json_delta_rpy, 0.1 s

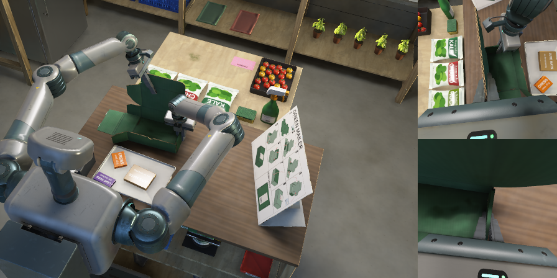R 708 -98 22, 16 0 -99, 4 -100 0, 8. L 776 59 199, 1 -43 -90, -100 -4 1, 3. Base. Camera -430 -503 1529, 61 15 -78, 32 -95 7

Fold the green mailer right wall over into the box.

{"right": {"position": {"x": 0.8, "y": 0.0, "z": 3.7}, "grip": 0.18}, "left": {"position": {"x": 0.7, "y": -0.2, "z": -0.5}, "grip": 0.00}, "base": {"forward": 0.1, "left": 0.1, "turn_left": 0.0}}
